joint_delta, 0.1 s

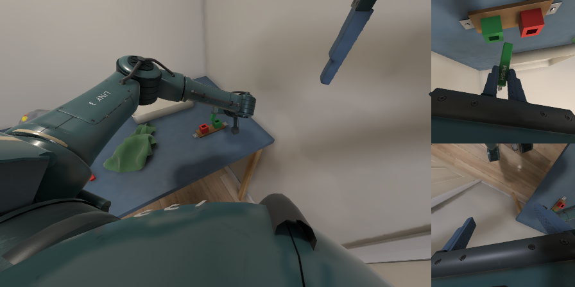R joints 140 32 -99 103 -45 98 -109, 337 -103 440, 0 0 -100, 0 100 0, 110. L joints 87 16 -114 74 45 -91 98, 615 211 111, 49 64 -60, -58 75 33, 17. Torso joints 409. Base. Head 20 50. Camera 102 27 533, 60 22 -77, 34 -94 0

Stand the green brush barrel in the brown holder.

R498501499504498497501500 L477486512497450488668493 T502 B500500500 E499500
